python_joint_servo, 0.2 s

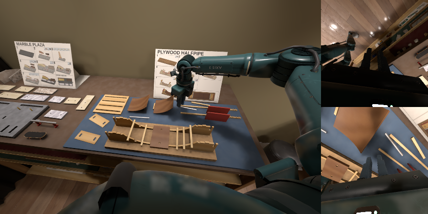R joints 95 44 -107 89 -87 77 17, 508 -238 962, 0 -1 -100, 46 -89 1, 16. L joints 64 101 -68 122 92 -85 -57, 303 444 1012, 0 0 -100, 98 19 0, 18. Torso joints 448. Base. Head -15 45. Camera 108 -22 1379, 68 -19 -71, -26 -96 0
right.servo_j([1.654, 0.761, -1.861, 1.560, -1.511, 1.345, 0.303])
right.gripper.move(0.016)
left.servo_j([1.120, 1.755, -1.185, 2.121, 1.613, -1.480, -1.000])
left.gripper.move(0.018)
torso.move(0.448)
base.move(0.000, 0.000, 0.000)
head.move(-0.267, 0.784)

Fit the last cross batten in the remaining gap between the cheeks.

right.servo_j([1.611, 0.828, -1.857, 1.436, -1.511, 1.328, -0.090])
left.servo_j([1.121, 1.755, -1.183, 2.121, 1.615, -1.482, -0.999])
